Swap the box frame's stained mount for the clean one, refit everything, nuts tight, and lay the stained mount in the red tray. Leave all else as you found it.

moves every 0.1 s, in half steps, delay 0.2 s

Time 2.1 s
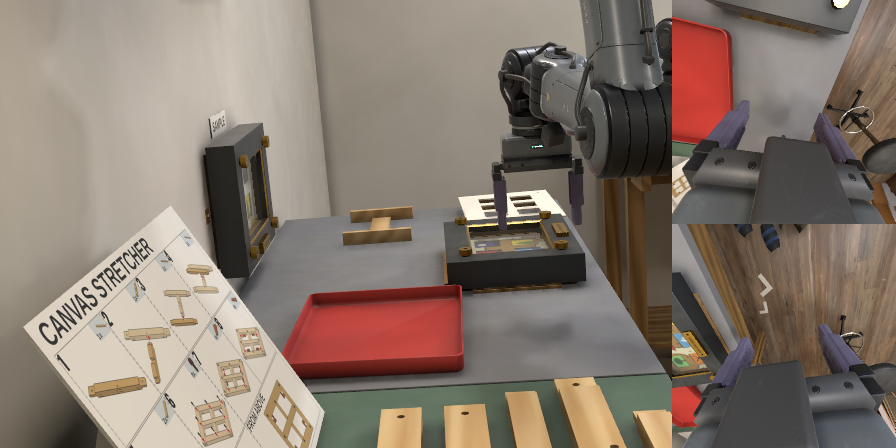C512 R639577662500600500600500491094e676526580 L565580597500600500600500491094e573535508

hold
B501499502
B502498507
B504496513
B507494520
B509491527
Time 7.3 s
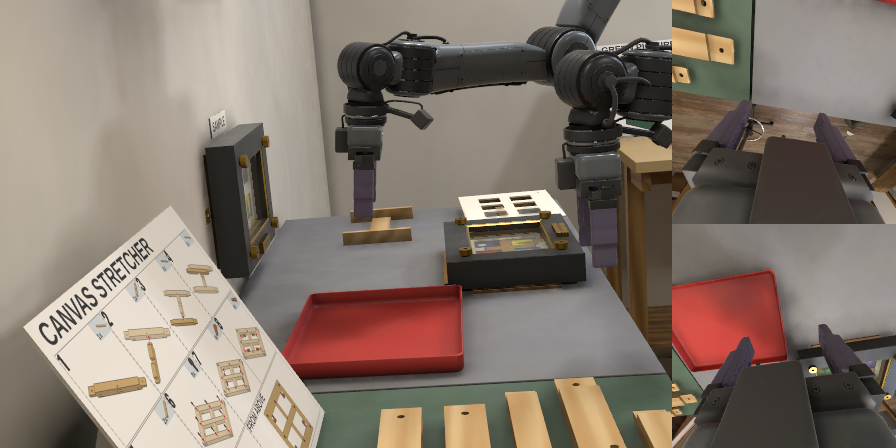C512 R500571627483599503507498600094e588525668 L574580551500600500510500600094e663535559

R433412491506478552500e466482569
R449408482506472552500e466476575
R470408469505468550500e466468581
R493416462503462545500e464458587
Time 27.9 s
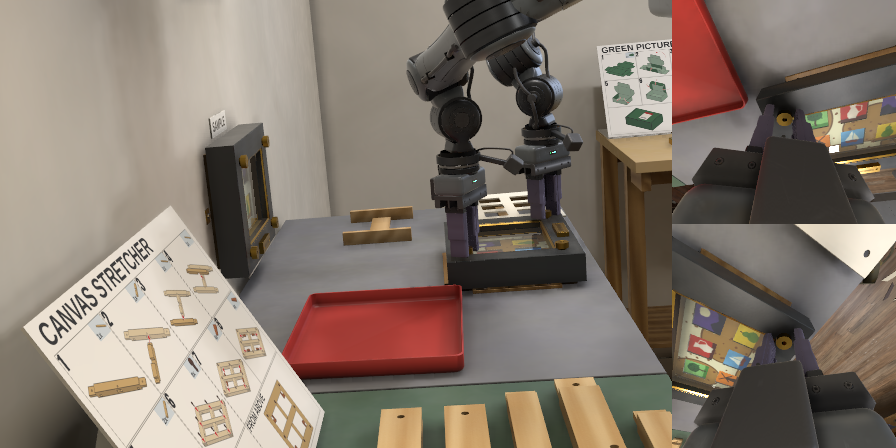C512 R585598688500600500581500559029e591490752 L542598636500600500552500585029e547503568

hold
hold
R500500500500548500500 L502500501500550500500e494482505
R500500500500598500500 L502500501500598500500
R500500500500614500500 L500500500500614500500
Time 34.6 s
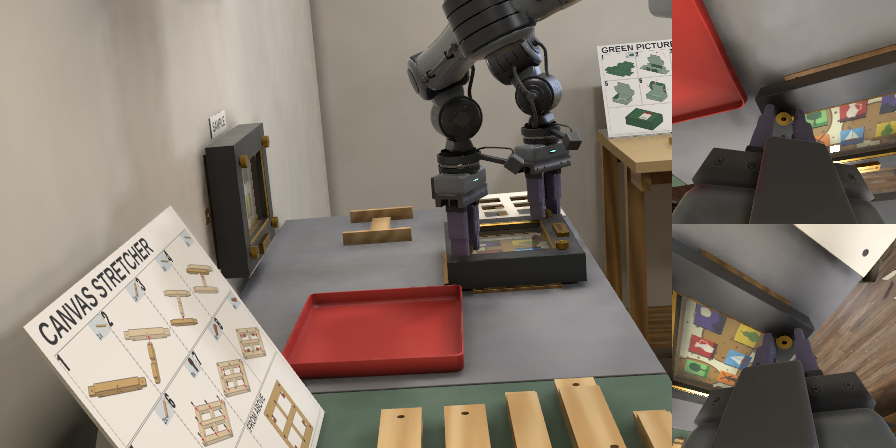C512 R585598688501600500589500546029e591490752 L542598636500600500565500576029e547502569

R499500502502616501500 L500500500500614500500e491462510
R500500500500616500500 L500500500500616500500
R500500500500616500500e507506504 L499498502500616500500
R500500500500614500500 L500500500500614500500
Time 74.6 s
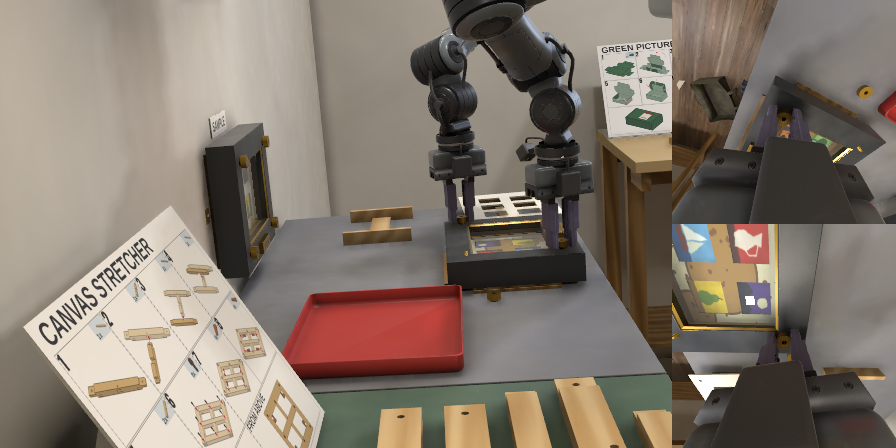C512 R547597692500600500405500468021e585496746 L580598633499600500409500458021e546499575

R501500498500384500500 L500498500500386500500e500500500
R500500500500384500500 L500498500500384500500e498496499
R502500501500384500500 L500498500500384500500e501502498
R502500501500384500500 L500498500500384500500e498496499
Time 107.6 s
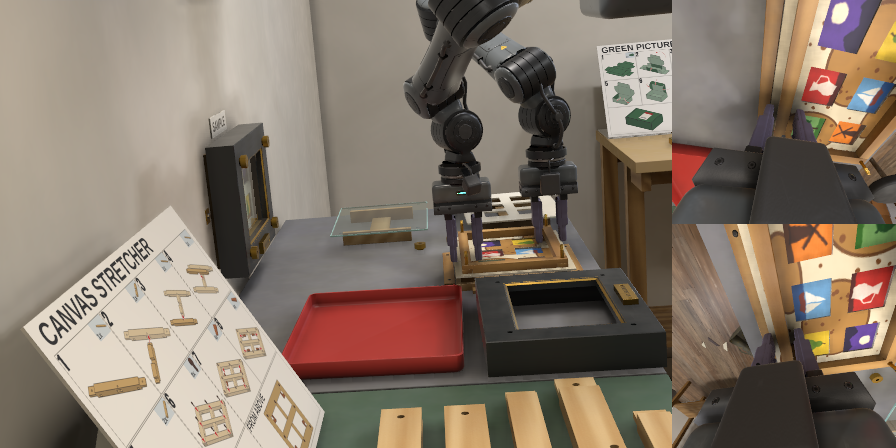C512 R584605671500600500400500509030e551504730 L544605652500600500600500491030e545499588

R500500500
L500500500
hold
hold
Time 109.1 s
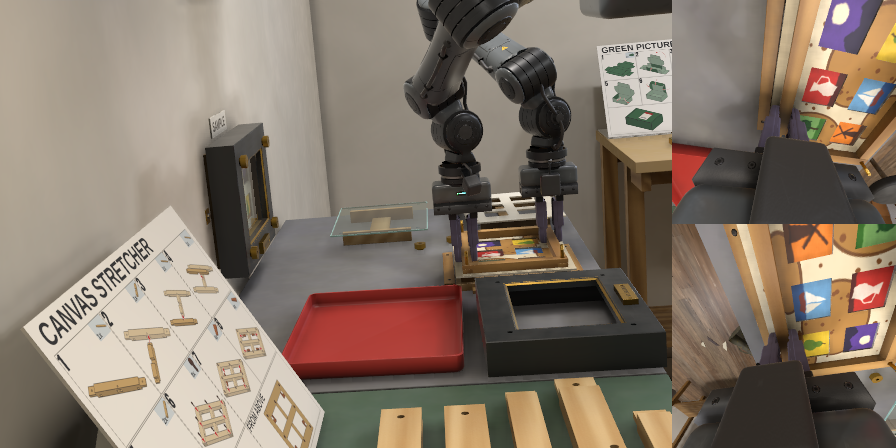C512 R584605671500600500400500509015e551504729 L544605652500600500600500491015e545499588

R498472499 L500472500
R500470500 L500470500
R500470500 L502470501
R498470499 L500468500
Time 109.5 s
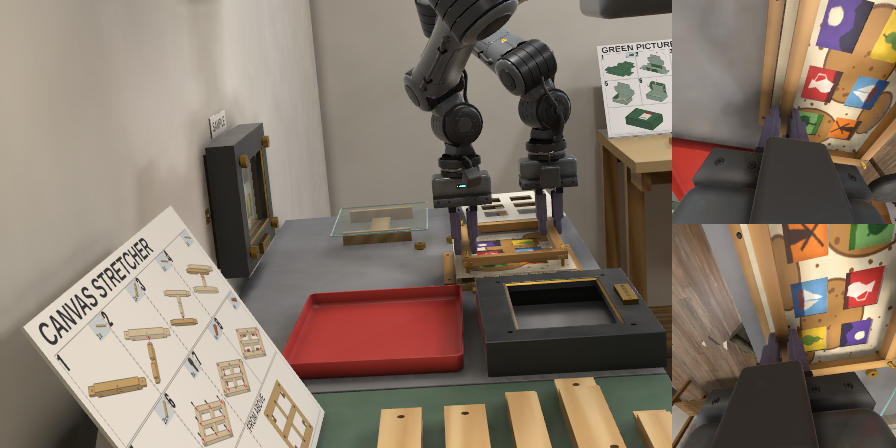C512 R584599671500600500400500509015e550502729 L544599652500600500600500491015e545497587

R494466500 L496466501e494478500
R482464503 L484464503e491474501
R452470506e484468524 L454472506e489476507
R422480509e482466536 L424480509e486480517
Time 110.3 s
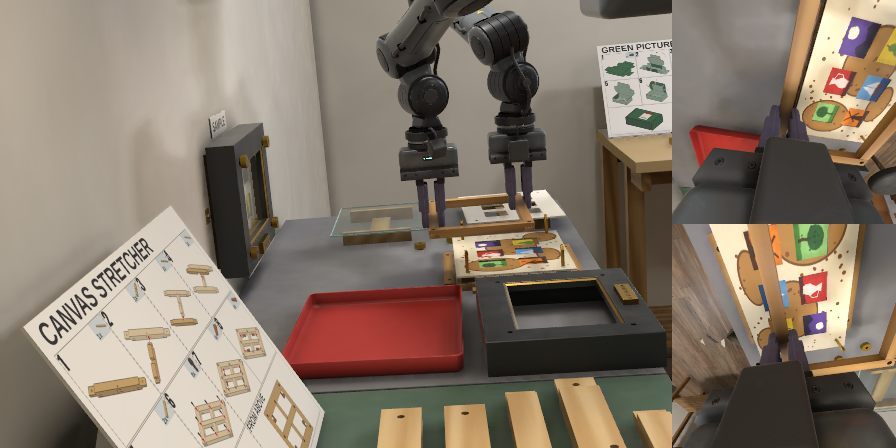C512 R566589674500600501400500509015e545491738 L526589655501600500600499491015e540488592

R393500514 L395500515
R395502513 L397502513
R406516512 L408516513
R421532511 L423534511
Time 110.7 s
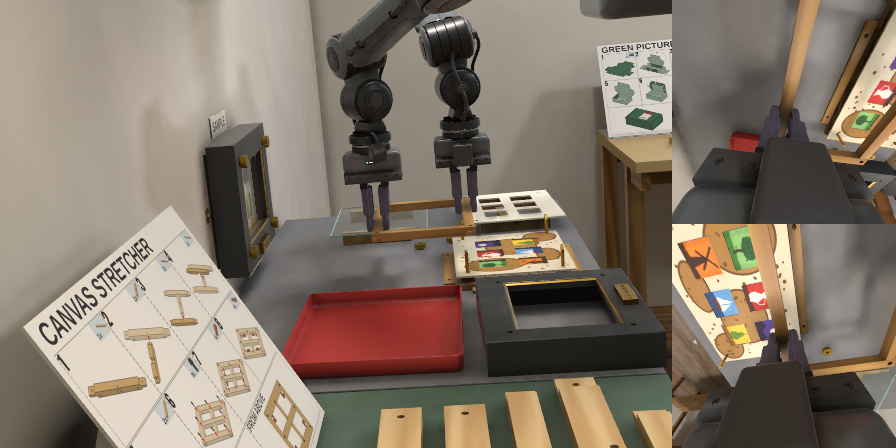C512 R543589677501600501400500509015e544488742 L503589658501600500600499491015e535488603

R452556506 L452560506
R476576503e512538476 L478576503
R494574500 L496576499
R498558499 L500564500
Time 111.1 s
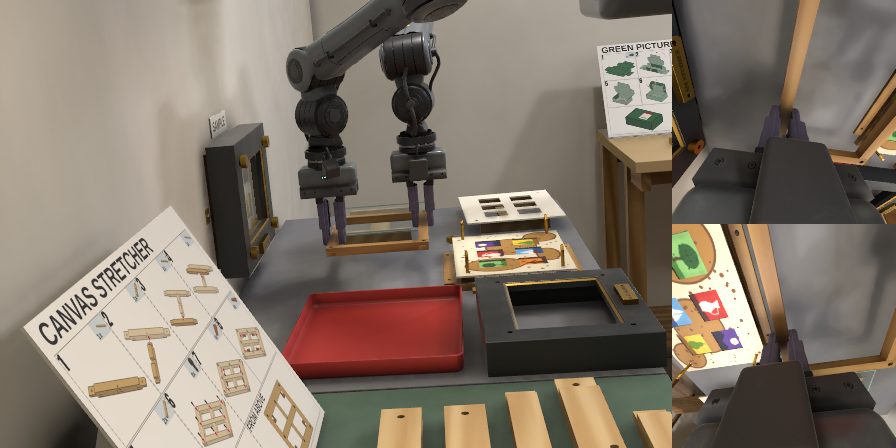C512 R528599679500600500400500509015e546494739 L488599660501600500600499491015e534495616

R498540499 L500544500
R500526500 L503528499
L501514498
hold
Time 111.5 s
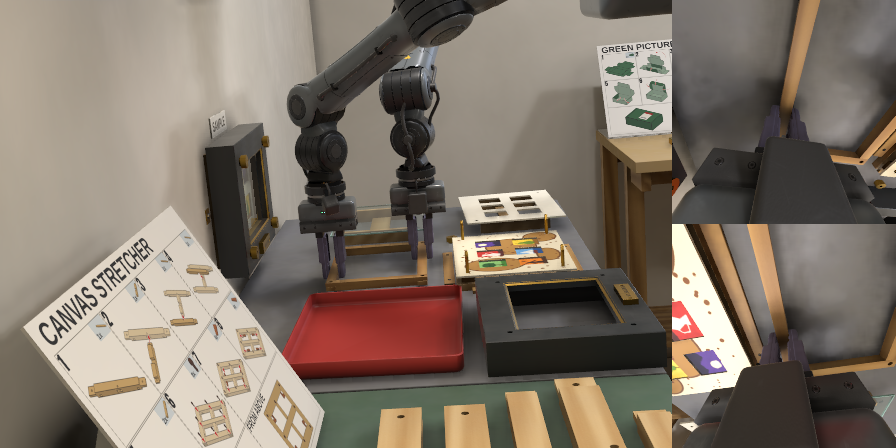C512 R528611679500600500400500509015e548500736 L488611660500600500600500491015e535501620

R500500500
hold
R500500500500500500515 L502502501500500500515
hold
hold
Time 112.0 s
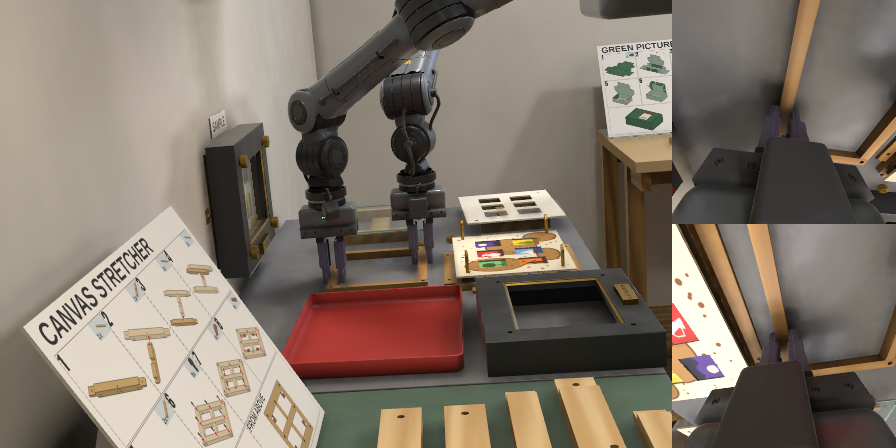C512 R528611679500600500400500509015e548500736 L488611660500600500600500491015e535501620

hold
L500502500
hold
R500498500 L498496499
R500484500 L500482500
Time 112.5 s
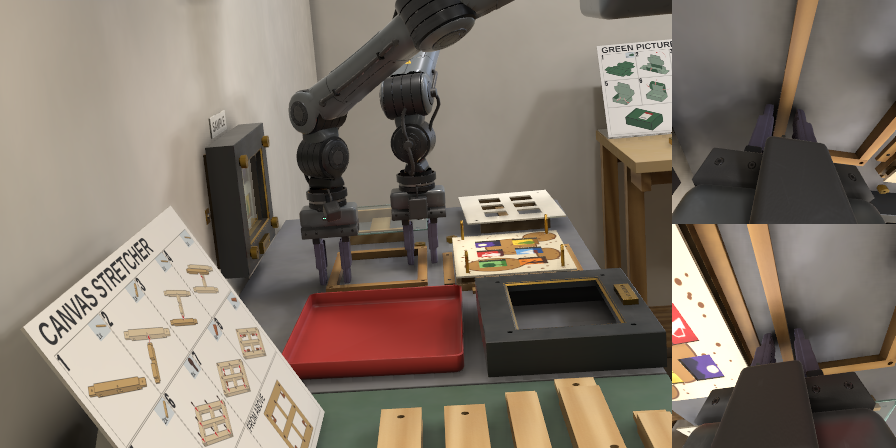C512 R528611679500600500400500509030e548500736 L488612660500600500600500491030e535501621

R500464500 L501464498
R500438500500498500500 L503440497500502500500e491456468
R505424504500494500492 L510424495500508500492
R518434510500478500500 L533434483500522500500
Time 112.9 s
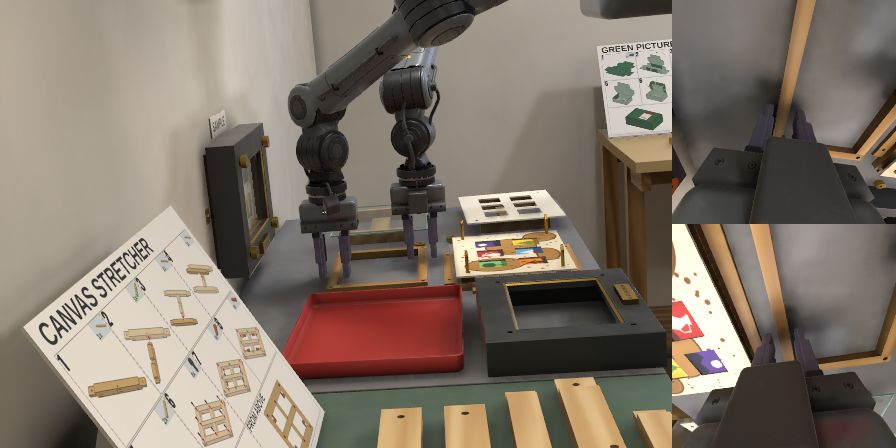C512 R528606679500600500400500509030e546495739 L489606660500600500600500491030e534496616

R532458519501464498500e489456528 L558456470500536500500
R547480525501452498500 L580480458500548500500
R549494530500444500500 L590494453500556500500
R551500531500440500500 L597500451501558498500
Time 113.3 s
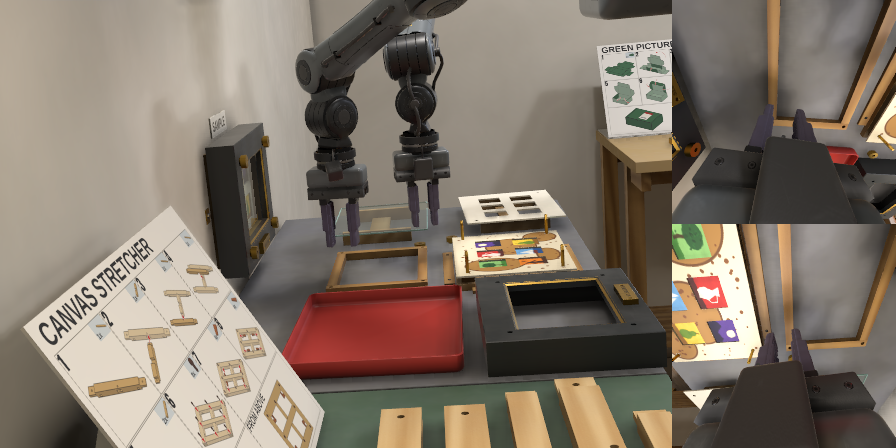C512 R533593682500600500401500489022e543486745 L497593655499600500596501471022e536487601

R553500532501440498500 L597500451501560498500
R554500530501442498500e497476516 L594500450500560500500e533482435
R552498529500442500500 L595500451500558500500e533478441
R551500531500440500500 L595500452501558498500e537484443
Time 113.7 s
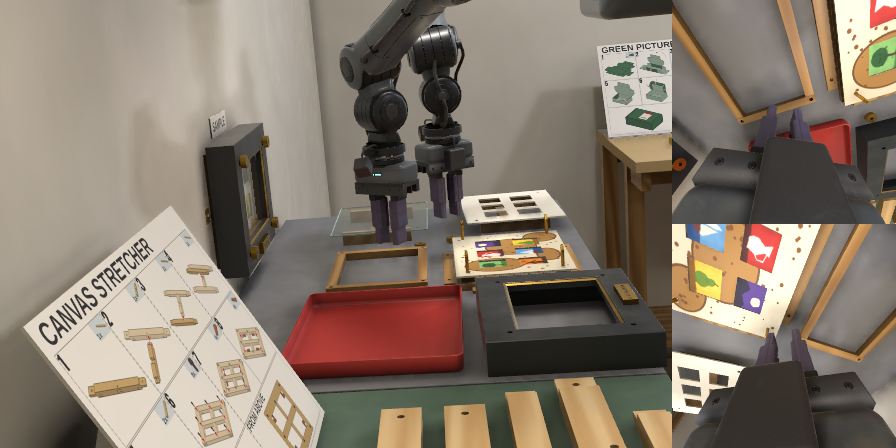C512 R544593688500600500416500446022e543482750 L518593644499600500573501432022e543484584

R551500531500440500500 L595500451499560497500
R551500531500442500500 L595500451500560500500
R552500529500442500500 L593500452500558500500e562512436
R550502528501444498500 L590504453500556500500e567518440
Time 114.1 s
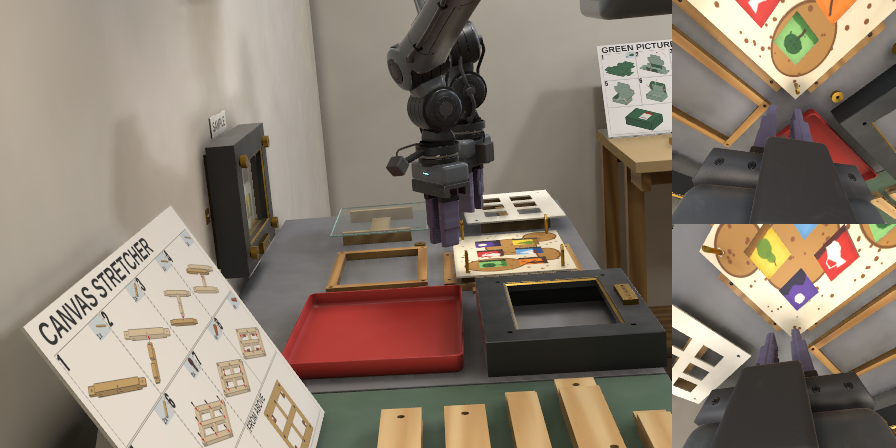C512 R556593695500600500448500415022e542477752 L539593633500600500536500407022e553481571

R544506527501448498500 L583508457500552500500e570520445
R530516518500464500500 L556516469500536500500e551520464
R518522510500480500500e501522503 L530522484500520500500
R505516504e502526507 L510516495
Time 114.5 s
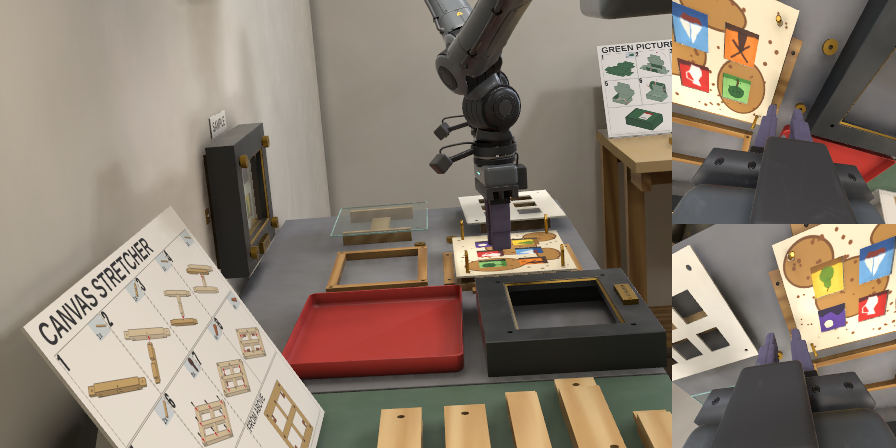C512 R566594701500600500486500401022e542476752 L558594623500600500497500400022e566485560

Re501510504 L501506498
hold
R500500500
hold
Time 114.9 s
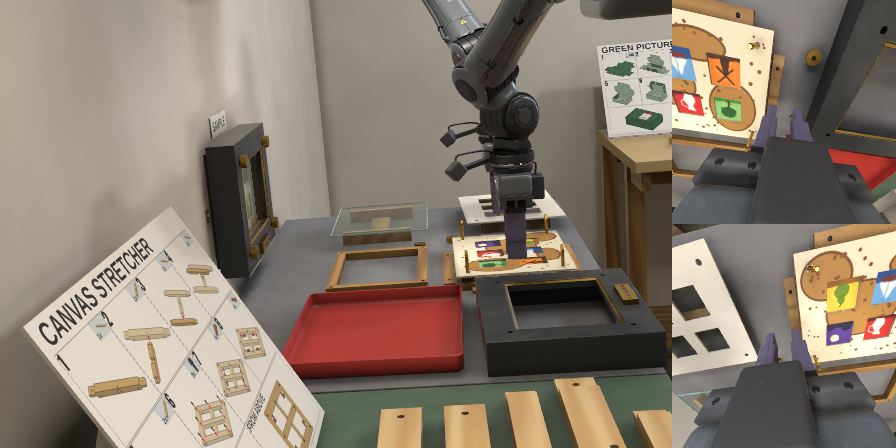C512 R567597702500600500491500400022e543479753 L560597622500600500491500400022e567486559

hold
hold
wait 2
R501514498e503524505 L501514503
R501530498e507548513 L501530503
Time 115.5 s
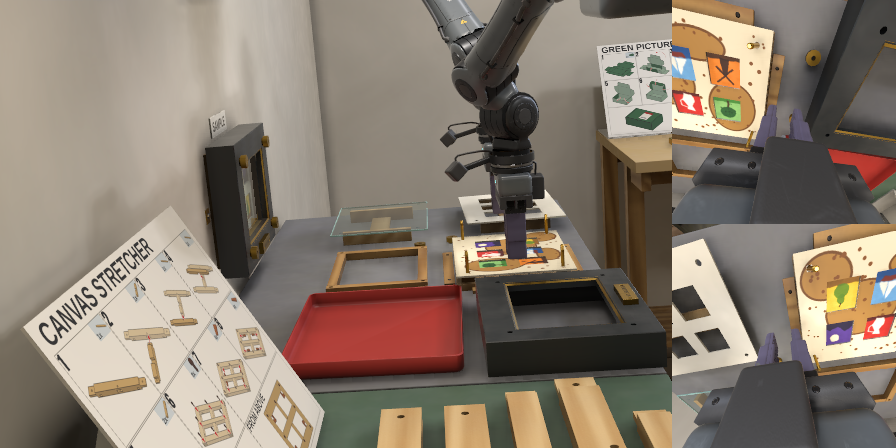C512 R567597702500600500491500400022e543479753 L560597622500600500491500400022e567486559

R503540497e508552509 L501540504
R499542496e509550505 L500542506500502500500
R498534493e510544503 L500534506
R501522492e508532502 L501520509
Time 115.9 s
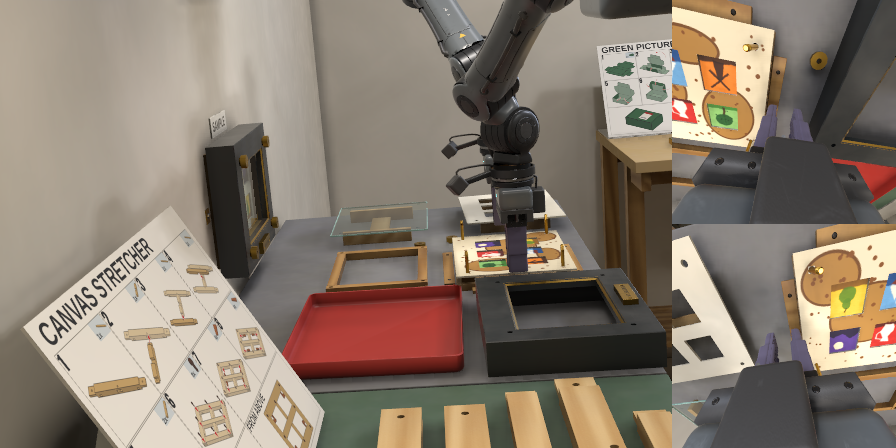C512 R567605701500600500491500400022e544490755 L560605623500600500490500400022e565491562

R499510489 L501508511
R500502487 L501504511
R499500489 L501500509
hold
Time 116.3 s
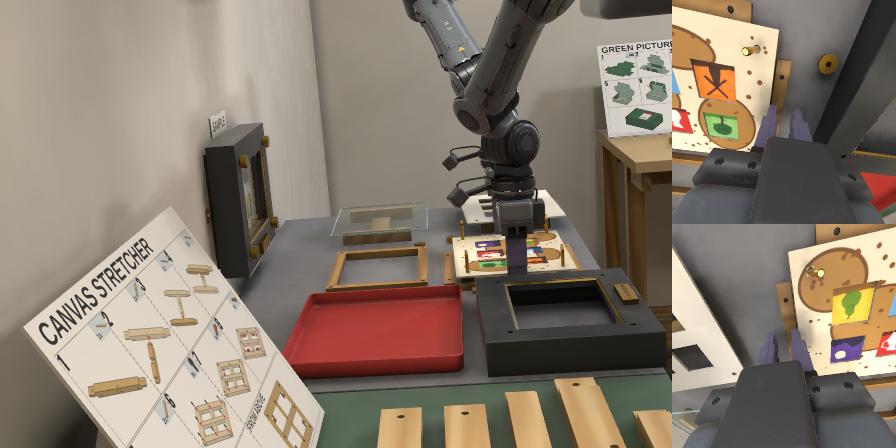C512 R567607700500600501491501400021e545494755 L561608624500600500490500400021e563493564

hold
R499490491 L499490508
R499478491 L499480508
R499470491 L499472508
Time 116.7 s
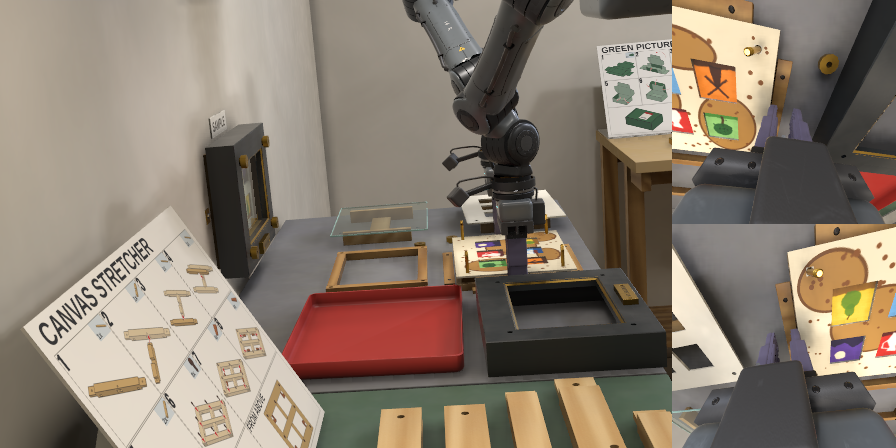C512 R567607699500600501491501400021e545494755 L561607624500600499490499400021e563492564

R501468490 L502468507
R499460489 L500460506
R501452492 L499452508
R499452491 L499452508
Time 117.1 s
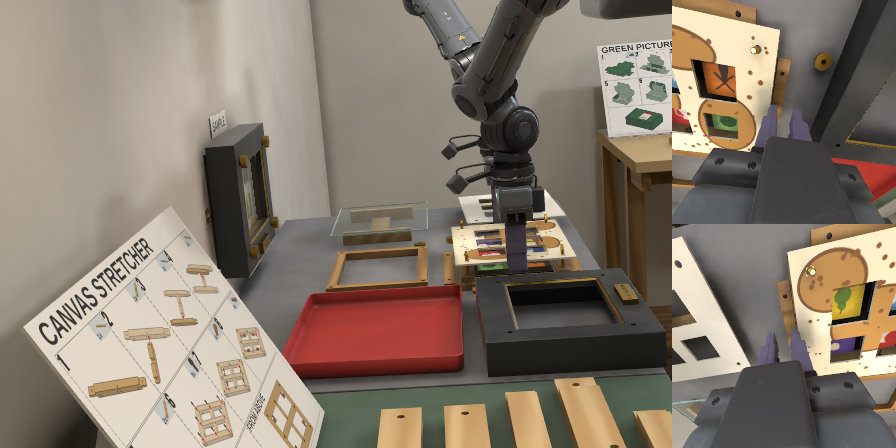C512 R567600699500600501491501400021e544489756 L561600624500600499490499400021e564489562

R499460491 L501460509
R499476491 L501476509
hold
hold
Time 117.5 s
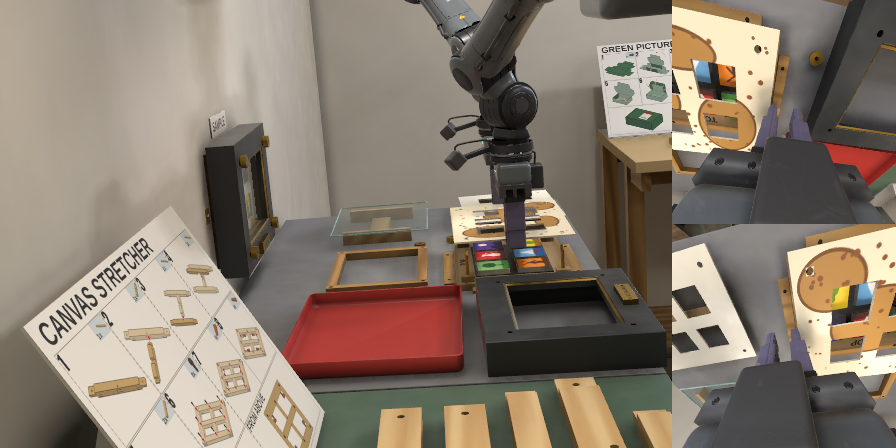C512 R567592699500600501491501400021e543484757 L561593624500600499490499400021e565486561

hold
B501503500
B504513500
B507526500
B510539500
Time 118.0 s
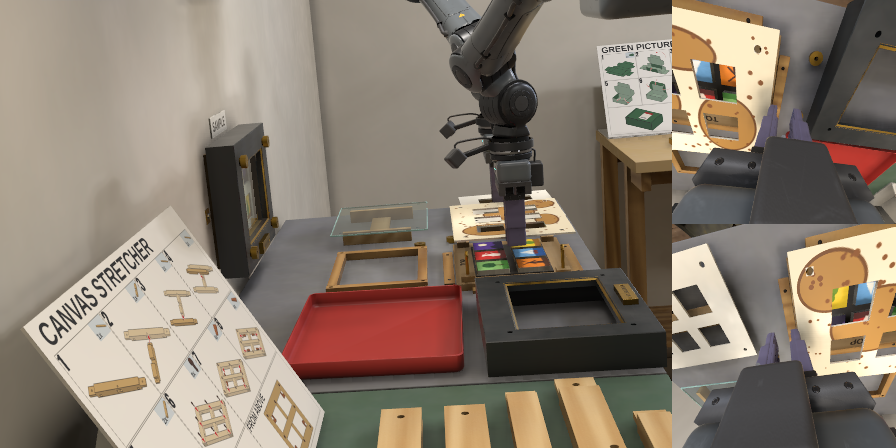C512 R567592699500600502491502400021e542484755 L560593624500600499490499400021e564486559

B513549500
B515555500
B516557500
B516556500
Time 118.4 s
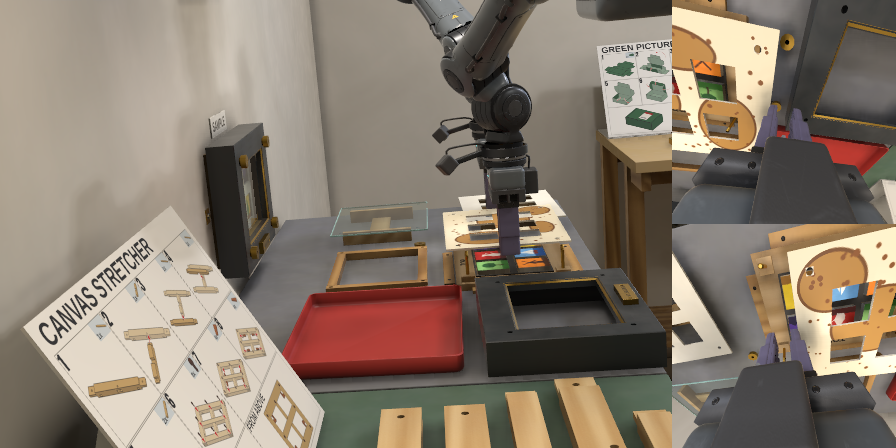C512 R560592681500600501491501400021e535484735 L554593606500600499490499400021e557486539

B514551500
B512542500
B508531500
B505518500
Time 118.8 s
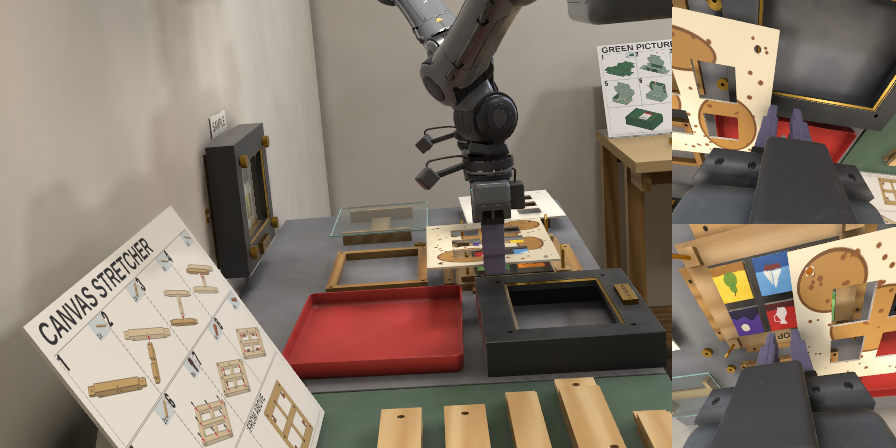C512 R551592658500600501491501400021e526484713 L545592582500600499490499400021e548486517

hold
hold
hold
R501498490
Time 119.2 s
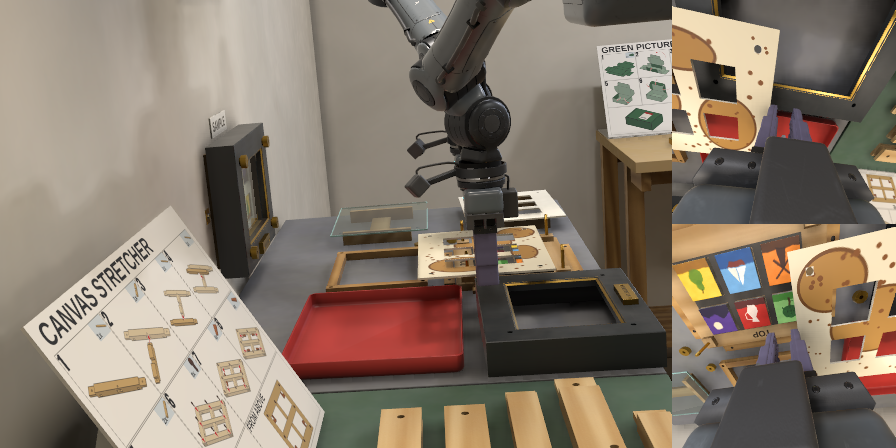C512 R548592651500600501491501400021e525484709 L542592576500600499490499400021e546486513

hold
hold
L499498508
hold
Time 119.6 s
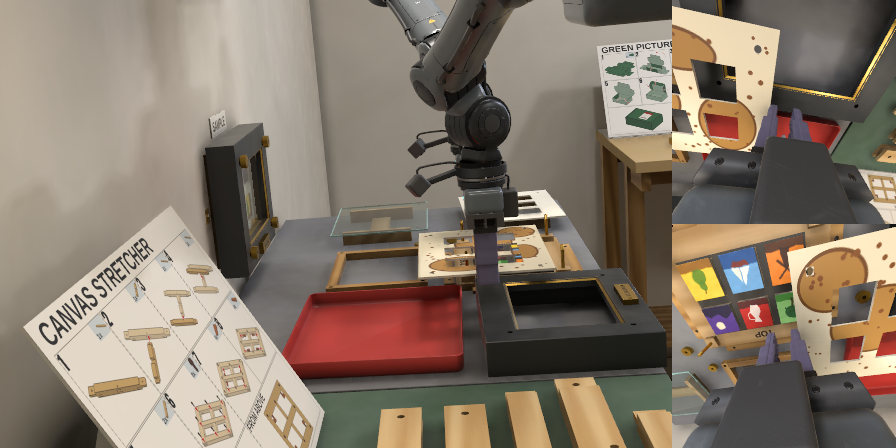C512 R549592652500600501491501400021e525484709 L542593577500600499490499400021e546486513

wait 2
R483498480 L484498497
R467498466 L463498484
R443496448497502501500 L438496465
R424496436 L420496454503502499500
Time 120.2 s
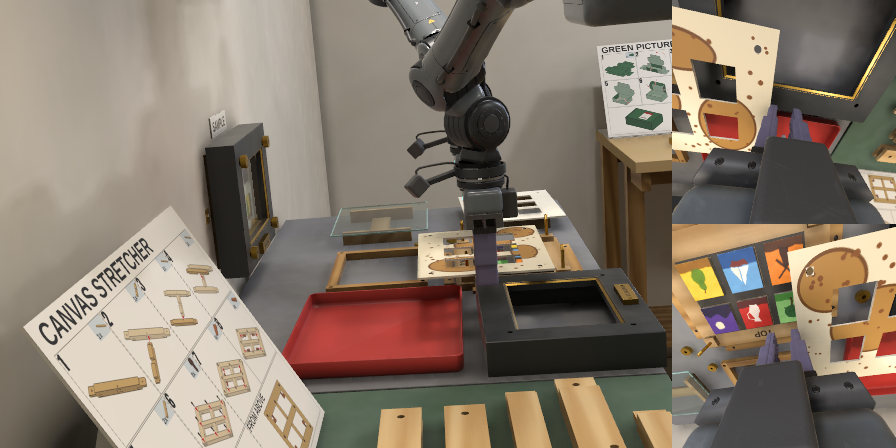C512 R547592650500600501491501400021e525484707 L540593575500600499490499400021e548485512

R412496428496502501500 L408496446502504501500
R408496425496502501500 L404496444
R410498425496502501500 L404498444
R412502426496502501500 L404502444504502501500e484488510
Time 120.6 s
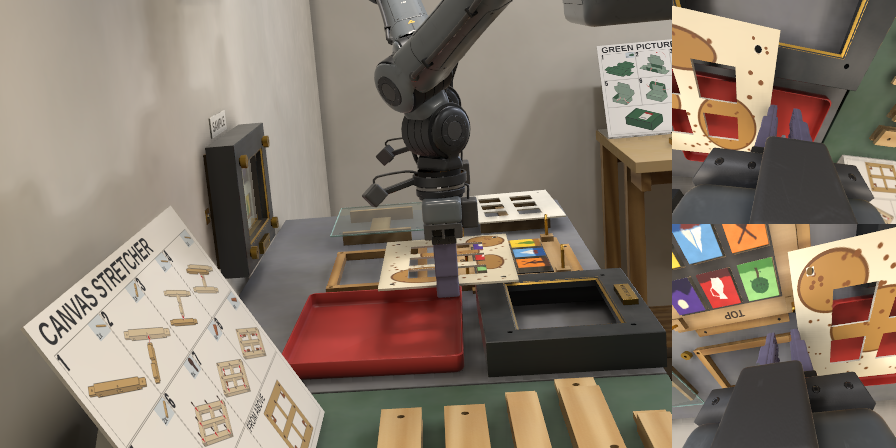C512 R530592639500600502489502401021e525484698 L523592563500600498489498401021e551482509

R421514433497502501500 L413514451502504501500e476494516
R433526441497502501500 L427526460
R460534460 L459536478
R484536478 L482536496
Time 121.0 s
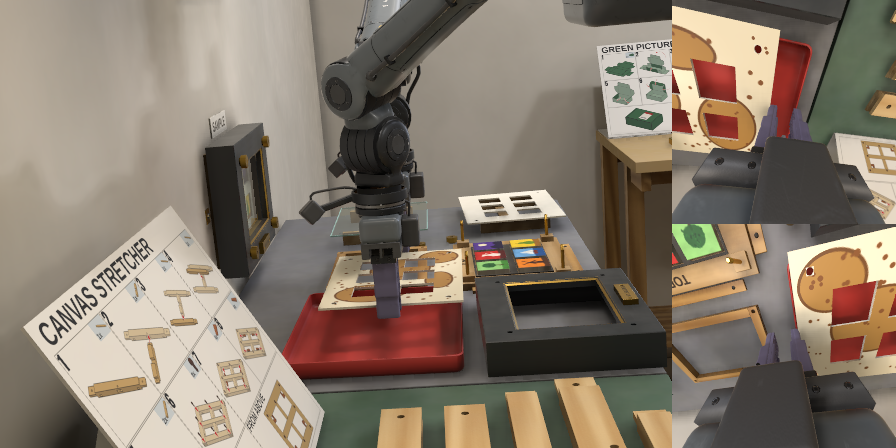C512 R512595625501600502488502401021e527487683 L503595551500600498487498401021e546482512

R495522488 L496524507
R499506489
hold
L499498508504502499500
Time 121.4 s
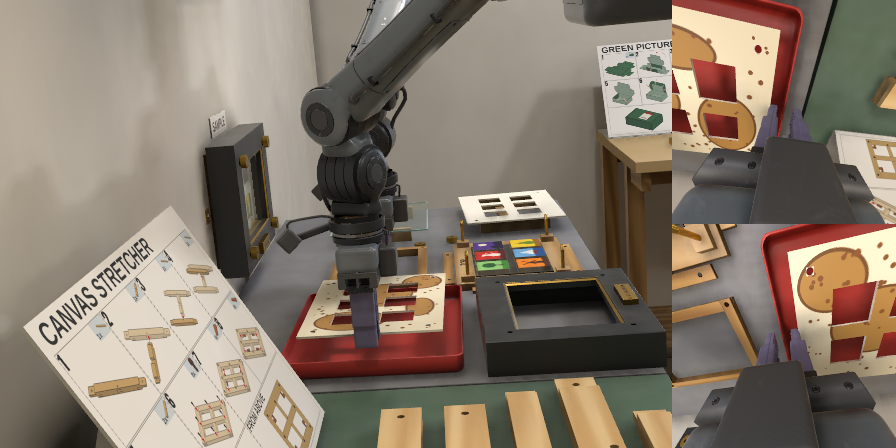C512 R508601623501600502488502401021e529491680 L499601548500600498487498401021e544484514

hold
hold
hold
R498512493e504520508 L503512511503500499500
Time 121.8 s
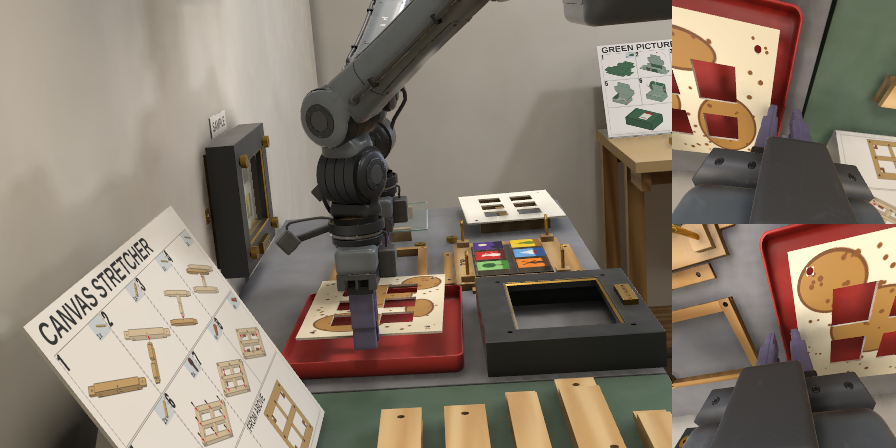C512 R508601623501600502488502401021e529491680 L499601548500600499487499401021e545484514

R497526495e508538509 L502528513503498499500
R500536494e513544504 L502536513
R501536492e515544499 L501536509
R501530490e513532498 L501530509
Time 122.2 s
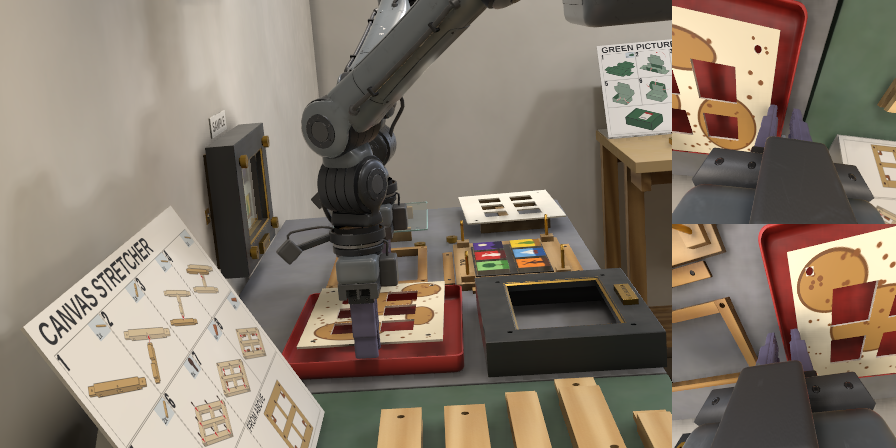C512 R508606623501600502488502401021e531498680 L499606548500600499488499401021e543487516

R501522490e511524499 L501522509
Re505512497 L499512510
hold
R499500491 L499500508
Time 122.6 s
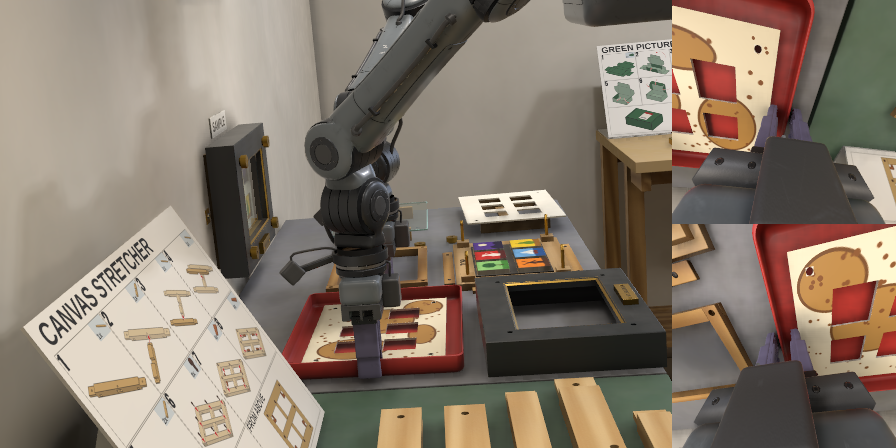C512 R508611623501600502488502401021e533503680 L499611548500600499488499401021e542489518

hold
hold
R501498498497498501500 L500498500
R500492506 L500492494
R500470506 L500470494
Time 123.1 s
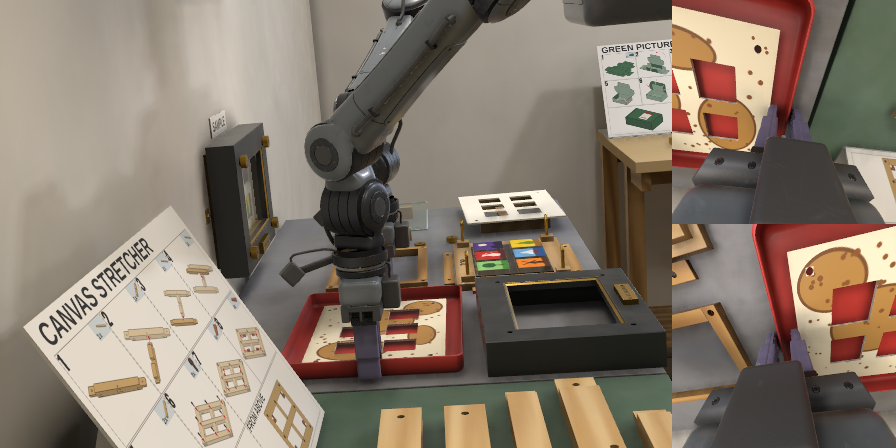C512 R508611623500600501488501401022e532503680 L499611548500600499488499401022e542489517

R500448506 L499448497500498500500
R505430512498506499500 L504430508500494500500
R512426529498512499518 L515426526500488500518
R524442556500522500500 L529442555500474500500
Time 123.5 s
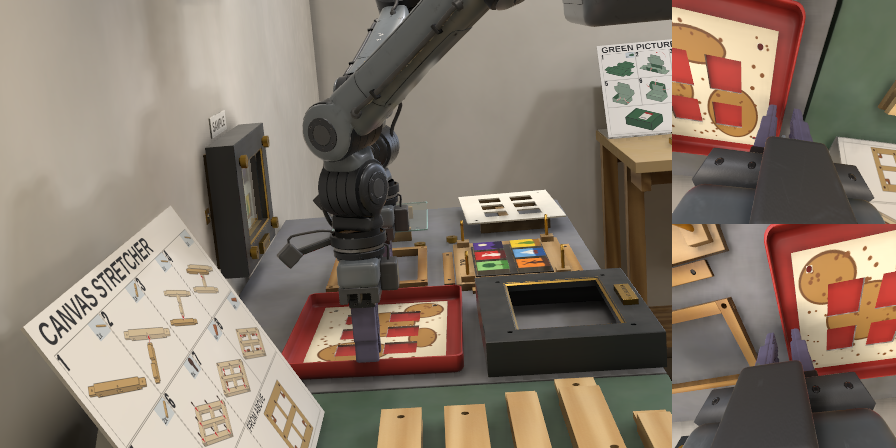C512 R509598626500600500486500401022e529497687 L500599549500600500491500400022e545484513

R536464579501534498500 L541466576500462500500e489490507
R542484591501540498500 L547486590501458498500e475500519
R544496594501540498500 L548496595501456498500
R544502594501540498500e512500594 L549500595500454500500
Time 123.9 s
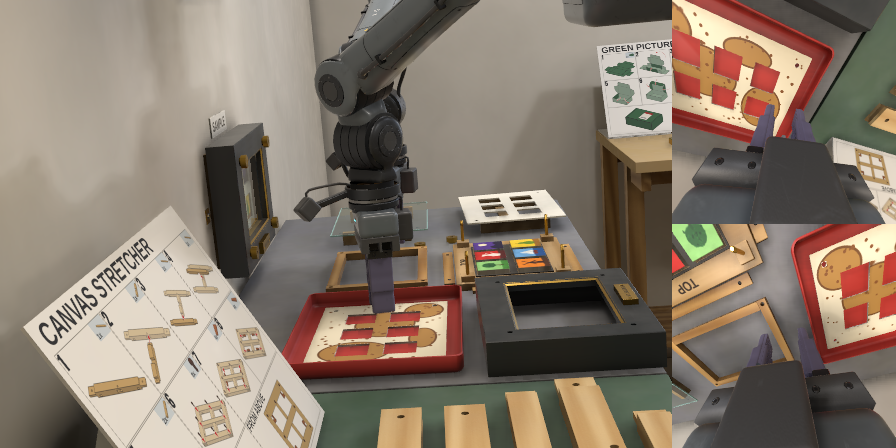C512 R517591643500600500461500408040e527494707 L509592566500600500519500402040e544482514

R544502594500542500500e512480588 L549502595500454500500
R544500594500542500500e517480585 L548500595501456498500
R544500594501542498500 L548500595501456498500
R544502594501542498500 L550500594500454500500
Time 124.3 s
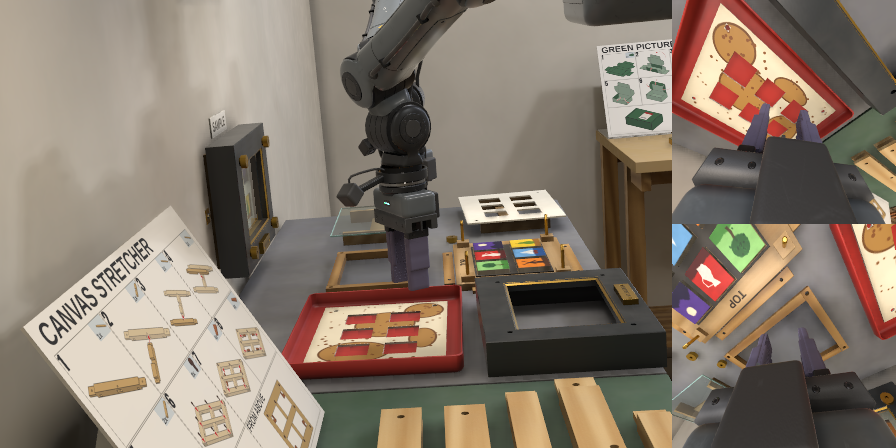C512 R525591661499600500437499422040e530492728 L518592584500600500547500412040e536486523

R544502594500540500500 L549500595500454500500
R542500593500540500500 L548502595500454500500
R544500594501542498500 L548500595500454500500e455526589
R544502594501542498500 L548500593500454500500e451508600
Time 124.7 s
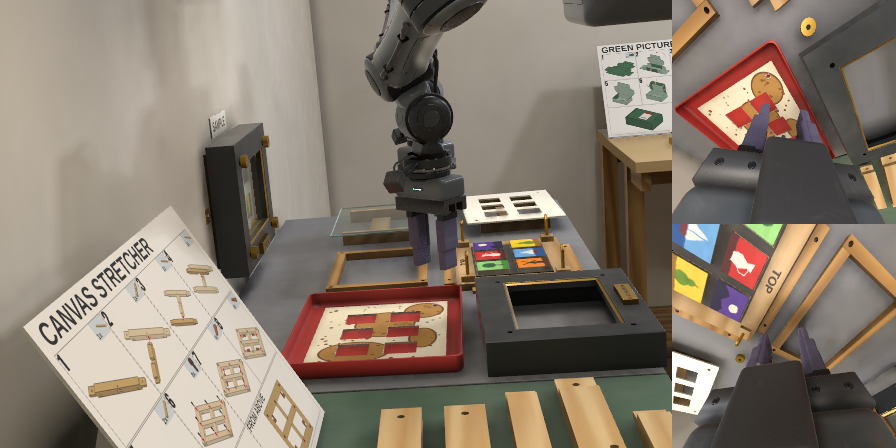C512 R536591684500600500414500449040e540492749 L531592608500600500577500436040e526494538

R544502594500540500500 L548500593500454500500e454498613
R544500594500540500500 L548500595501454498500e463498616
R542498593500540500500 L550500594501456498500e473498617
R541500589502540501500 L547500589500456500500e484500617
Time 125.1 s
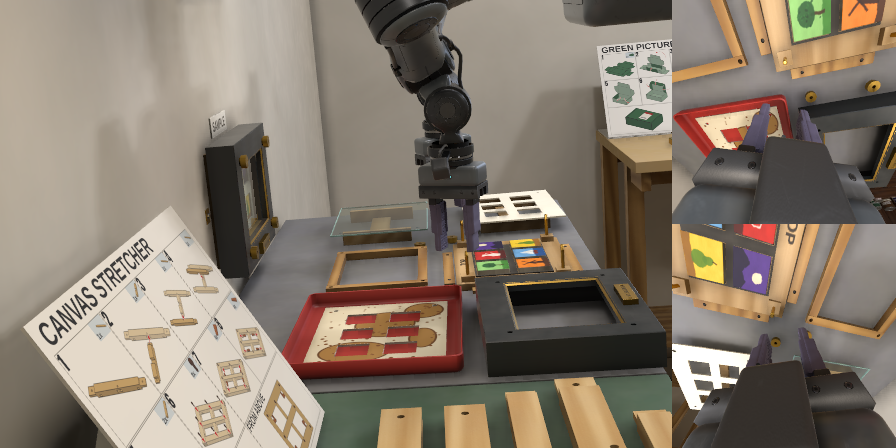C512 R545592702500600499403500475040e557490768 L540592626500600500592500462040e517495562

R539500582500536500500 L543500583500460500500e493498609
R529500562500528500500 L533500563500468500500e497490587
R518502541500518500500 L520500542500478500500e501492557
R508502519500508500500 L509500518
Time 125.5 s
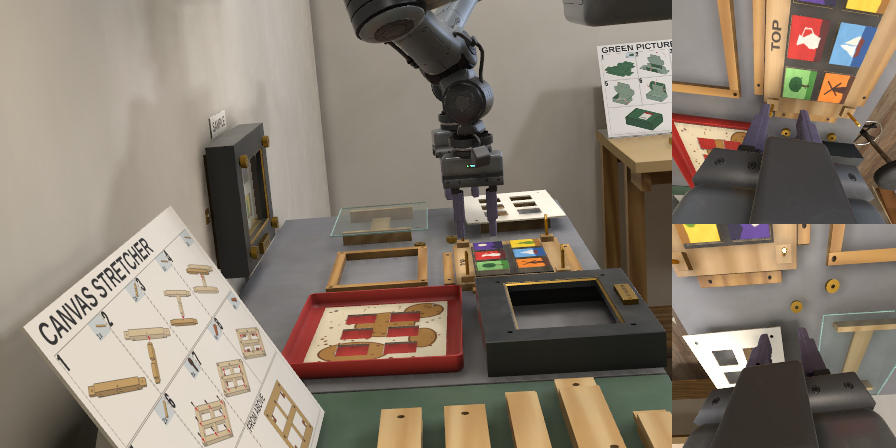C512 R553591720500600500400500501040e577486780 L549592644500600500599500490040e515494586

hold
hold
hold
B500499500
